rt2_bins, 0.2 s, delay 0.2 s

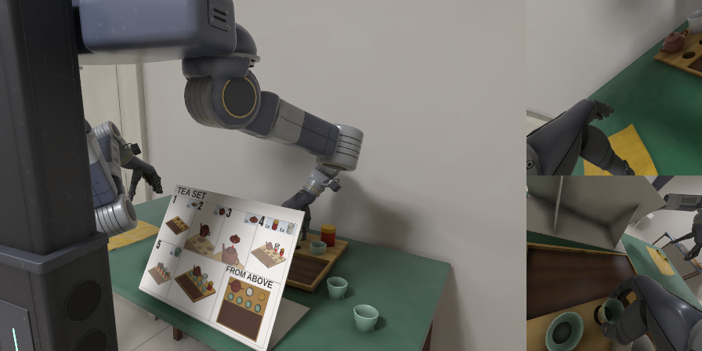R 511 -207 62, 0 0 -100, -61 79 0, 39, tips 15 19 124, 24 72 125, 5 73 125, -10 43 56, -22 42 51. L 422 289 156, 0 0 -100, -98 17 0, 96, tips 15 12 123, 21 -106 124, 4 -106 125, -13 -107 122, -28 -104 102. Base. Camera -430 -507 470, 90 39 -22, 40 -92 0

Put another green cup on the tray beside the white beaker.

0 128 128 127 128 128 128 192 128 128 128 128 128 128 128 128 128 128 128 128 128 128 128 128 128 128 128 128 128 0 128 128 128 128 128 128 128 128 128 128 128 128 128 128 128 128 128 128
